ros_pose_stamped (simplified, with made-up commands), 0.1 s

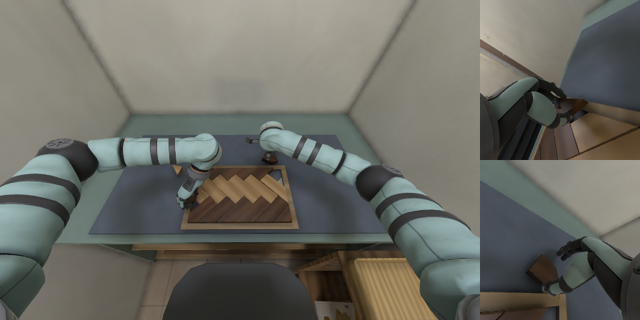R 583 -136 59, -1 0 -100, 87 -49 0, 57, tips 13 4 105, 20 74 105, 5 74 105. L 366 165 62, 0 2 -100, 81 -58 -1, 21, tips 13 -23 104, 22 -61 106, 5 -52 104. Base. Head 0 45. Camera 127 -1 570, 63 0 -77, 0 -100 0
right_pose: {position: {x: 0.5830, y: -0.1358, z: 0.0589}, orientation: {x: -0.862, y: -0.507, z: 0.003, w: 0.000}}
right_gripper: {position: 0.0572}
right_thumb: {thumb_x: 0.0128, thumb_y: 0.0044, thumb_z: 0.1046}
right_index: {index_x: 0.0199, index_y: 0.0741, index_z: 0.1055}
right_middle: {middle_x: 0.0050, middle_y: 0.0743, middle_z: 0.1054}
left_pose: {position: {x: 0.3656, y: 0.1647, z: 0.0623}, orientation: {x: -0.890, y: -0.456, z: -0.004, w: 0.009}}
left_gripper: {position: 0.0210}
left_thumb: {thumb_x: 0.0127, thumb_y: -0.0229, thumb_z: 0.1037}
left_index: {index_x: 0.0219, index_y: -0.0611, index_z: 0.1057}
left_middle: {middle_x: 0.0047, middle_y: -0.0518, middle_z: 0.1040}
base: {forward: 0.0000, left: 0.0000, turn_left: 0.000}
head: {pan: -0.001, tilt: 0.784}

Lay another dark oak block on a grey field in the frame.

right_pose: {position: {x: 0.5832, y: -0.1351, z: 0.0585}, orientation: {x: -0.863, y: -0.506, z: 0.000, w: 0.000}}
right_gripper: {position: 0.0575}
right_thumb: {thumb_x: 0.0128, thumb_y: 0.0041, thumb_z: 0.1046}
right_index: {index_x: 0.0199, index_y: 0.0743, index_z: 0.1055}
right_middle: {middle_x: 0.0050, middle_y: 0.0745, middle_z: 0.1054}
left_pose: {position: {x: 0.3635, y: 0.1624, z: 0.0609}, orientation: {x: -0.900, y: -0.436, z: -0.002, w: 0.005}}
left_gripper: {position: 0.0063}
left_thumb: {thumb_x: 0.0137, thumb_y: -0.0388, thumb_z: 0.0987}
left_index: {index_x: 0.0179, index_y: -0.0431, index_z: 0.1007}
left_middle: {middle_x: 0.0057, middle_y: -0.0526, middle_z: 0.1041}
base: {forward: 0.0000, left: -0.0001, turn_left: 0.000}
